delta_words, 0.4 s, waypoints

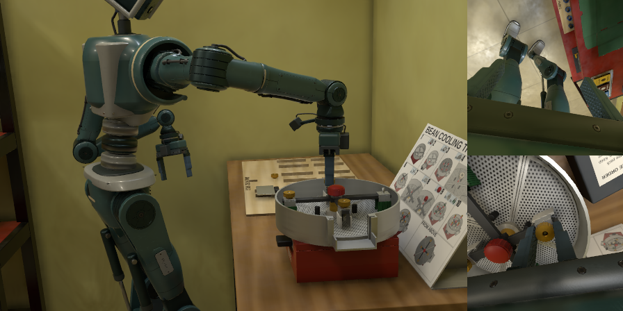R 215 372 1227, -1 100 -1, 20 1 98, 25. L -231 512 1819, 13 97 -20, 83 -22 -51, 110. Base. Camera 549, -1 24 97, 100 5 0

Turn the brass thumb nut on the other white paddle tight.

R right 0 tipnear 1 cw 41 close 11 L right 0 B500500500
